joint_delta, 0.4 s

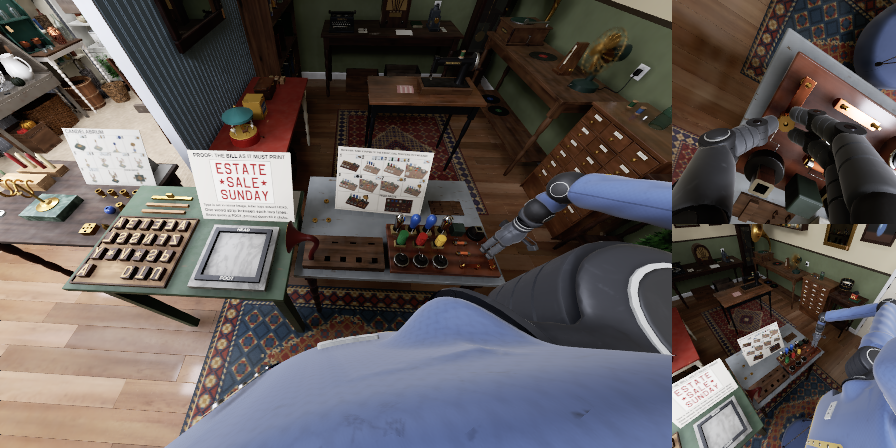R joints 93 105 -125 107 -59 -10 -5, 317 -780 70, 0 1 -100, -6 100 1, 12, tips 0 -19 176, 15 16 178, -15 16 178. Torso joints 853. Base. Head -20 54. Camera 119 -37 883, 55 -19 -81, -34 -94 -1

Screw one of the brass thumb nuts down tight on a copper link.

R540513478503482491955488t500507498i500495498m500495498 T498
